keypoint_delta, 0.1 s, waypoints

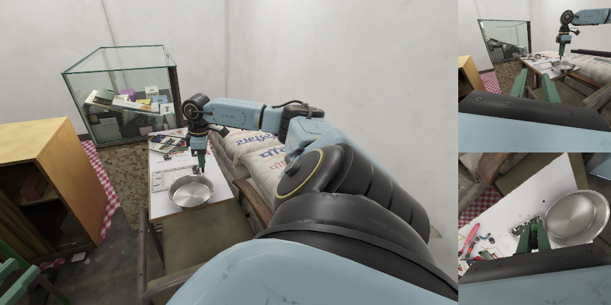R -97 432 564, 0 100 0, 2 0 -100, 12. L -363 363 165, 18 0 98, 95 26 -18, 30. Camera 1236, 0 57 82, 100 0 0

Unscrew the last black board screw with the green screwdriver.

R500496502500500488500500512 L500500499504501500496497502
